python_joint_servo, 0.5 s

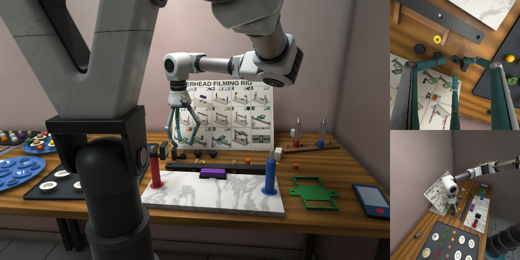R joints 57 26 -70 86 -120 91 149, 503 -32 870, -1 0 -100, 9 100 0, 52, tips 0 -32 199, 28 16 200, -28 16 200. Torso joints 472. Base. Camera -368 -224 1253, 92 15 -35, 14 -99 -5
arm.servo_j([0.986, 0.448, -1.225, 1.497, -2.093, 1.595, 2.608])
arm.gripper.move(0.052)
arm.move_thumb(0.000, -0.032, 0.199)
arm.move_index(0.028, 0.016, 0.200)
arm.move_middle(-0.028, 0.016, 0.200)
torso.move(0.472)
base.move(0.000, 0.000, 0.000)

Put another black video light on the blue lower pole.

arm.servo_j([0.970, 0.446, -1.225, 1.493, -2.115, 1.580, 2.659])
arm.gripper.move(0.051)
arm.move_thumb(0.000, -0.031, 0.199)
arm.move_index(0.026, 0.015, 0.200)
arm.move_middle(-0.027, 0.015, 0.200)
